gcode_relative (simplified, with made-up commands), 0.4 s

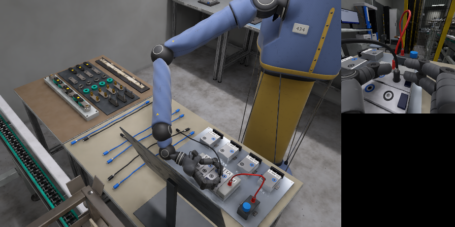R 748 -260 87, 14 98 -14, 99 -15 -3, 24, tips 0 -24 159, 15 22 160, -15 22 160. Base. Camera 1529 -246 1087, -73 -23 -65, -31 95 2

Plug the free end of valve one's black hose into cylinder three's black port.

G91 G1 X0.3 Y-3.6 Z0.3 A0.0 B0.0 C0.0 S23.4
